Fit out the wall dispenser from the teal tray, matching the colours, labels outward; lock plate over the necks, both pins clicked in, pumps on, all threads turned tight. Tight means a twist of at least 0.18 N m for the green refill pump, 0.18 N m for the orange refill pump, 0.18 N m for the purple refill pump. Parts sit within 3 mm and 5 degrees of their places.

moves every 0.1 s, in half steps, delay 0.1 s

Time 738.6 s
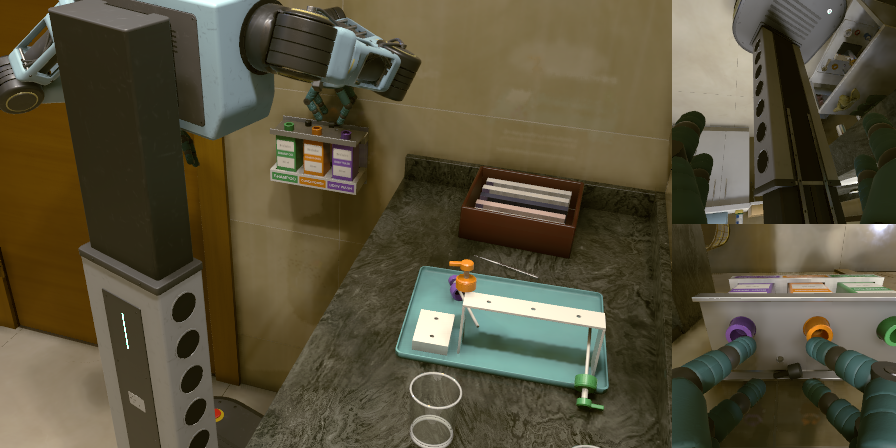C530 R498665667504599511405500533052t518465632i519533630m481533631r481467631e525612590 L406677627506583444599488493112t519566631i519434631m481434631r481566631e339629614

Ri500500501m500501500r500499500
Rt500502500m500499500r500501500
Rt500502500i500498501m500498500r500502500
Ri500498500m500498500
Rt500502500m500498500r500502500
hold
Rt500504499i500498500m500497500r500503499
R501502501t500512499i500489500m500489500r500512499
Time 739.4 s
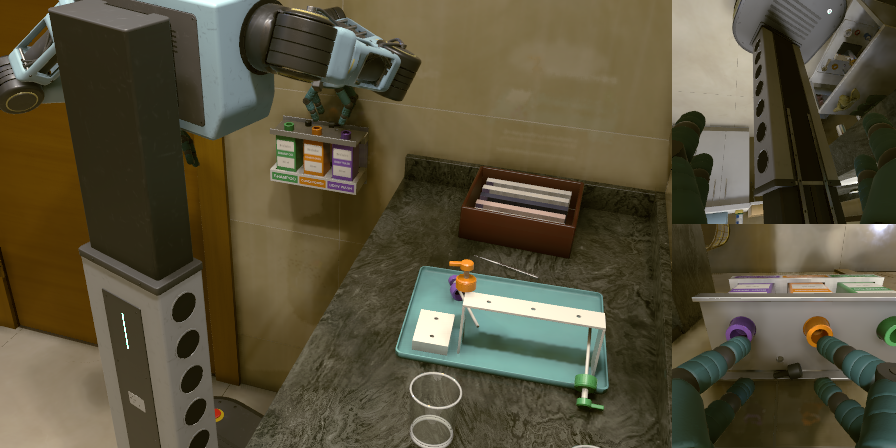C530 R498665667504599511405500533047t518469632i519532631m481532631r481468631e525612590 L406677627506583444599488493112t519566631i519434631m481434631r481566631e339629614

R504506507t500513499m500489500r500512500
R505510511503500500500t500512500i500488500m500488500r500512500
R507512513t500505500i500489500m500488500r500511500
R507512513t500505500i500496500m500495500r500505500
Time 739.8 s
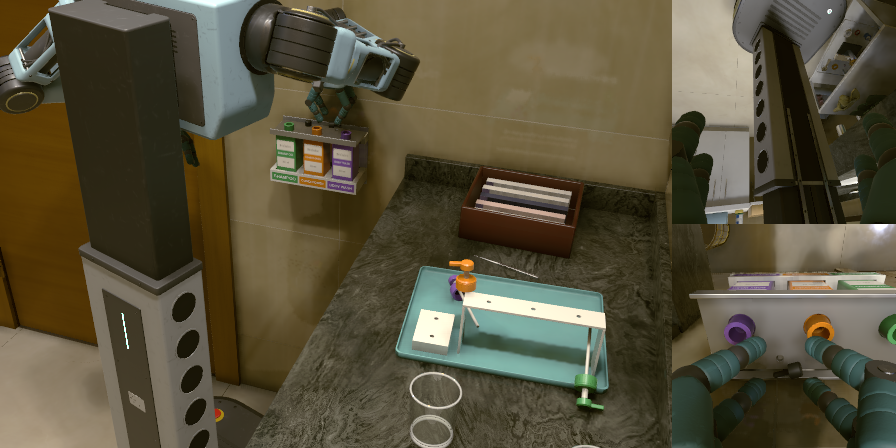C530 R499666669504599512406500533022t518482631i519520631m481520631r481480631e524612591 L406677627506583444599488493112t519566631i519434631m481434631r481566631e339629614

R505512514t500504500i500496500m500495500r500505500
R507514513503500500500t500503499i500497499m500496499r500503499
R504516510t500510496i500483494m500483493r500517493
R503512506t500501499i500498499m500497499r500502499
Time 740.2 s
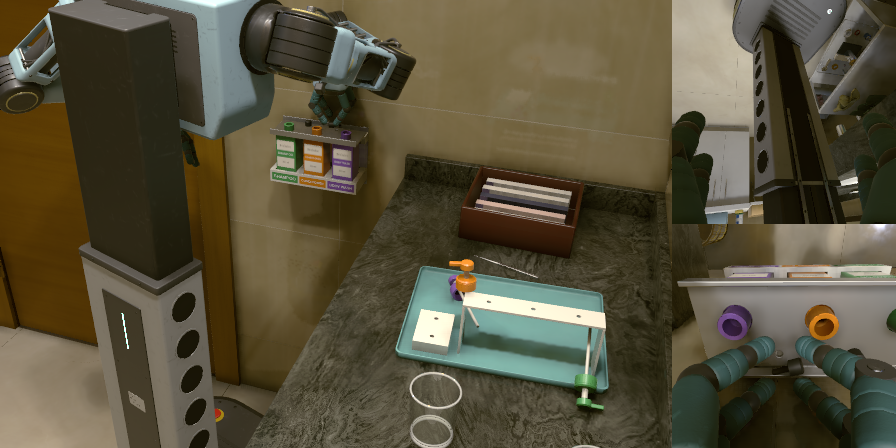C530 R500669671504599513406500533008t518488630i519512630m481511630r481489630e522612592 L406677627506583444599488493112t519566631i519434631m481434631r481566631e339629614

R501508501t500508497i500489495m500489495r500511495
Rt500496502i500505503m500506503r500494503
hold
hold
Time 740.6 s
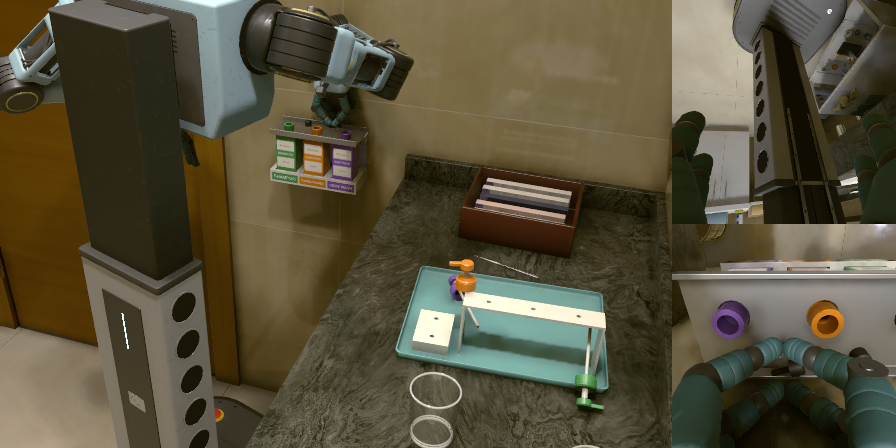C530 R500670672504599513405500533005t518489630i519510630m481510630r481490630e522612592 L406677627506583444599488493112t519566631i519434631m481434631r481566631e339629614

Rt500498501
R499500499
R497502500i500501500
R497504500
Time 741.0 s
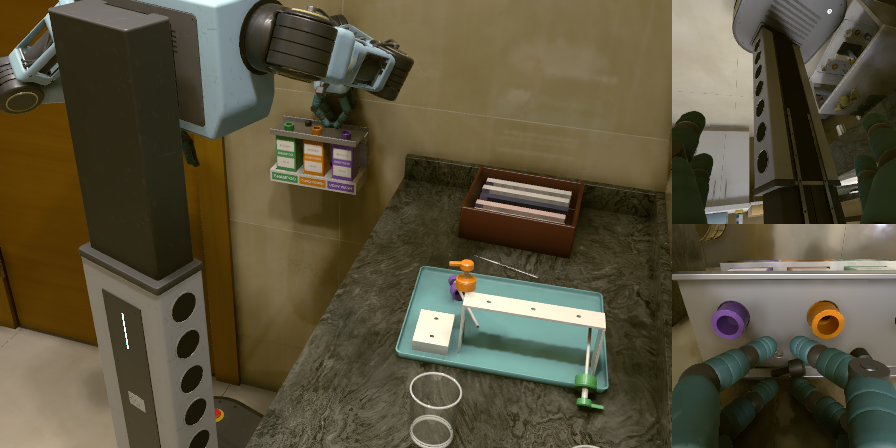C530 R500670672504599513405500533009t518487631i519512631m481512631r481487631e522612592 L406677627506583444599488493112t519566631i519434631m481434631r481566631e339629614

R499504499
R500504497
R500504497
R500506497m500501500
